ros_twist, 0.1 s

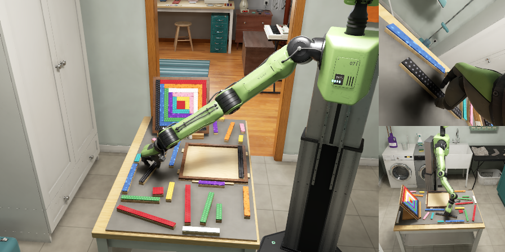R 331 -696 35, -34 -3 -94, 10 -100 0, 17, tips 15 25 124, 15 69 126, 6 44 74, -10 40 66. Base. Camera 1459 29 946, -79 -38 -47, -44 90 0

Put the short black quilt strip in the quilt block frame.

twist: {linear: {x: -0.002, y: -0.003, z: -0.017}, angular: {x: 0.03, y: -0.05, z: 0.00}}
gripper: {position: 0.017}
thumb: {thumb_x: 0.000, thumb_y: 0.000, thumb_z: 0.000}
index: {index_x: 0.000, index_y: 0.000, index_z: 0.000}
middle: {middle_x: 0.000, middle_y: 0.000, middle_z: 0.000}
ring: {ring_x: 0.000, ring_y: 0.000, ring_z: 0.000}
cmd_vel: {linear: {x: 0.000, y: 0.000}, angular: {z: 0.00}}
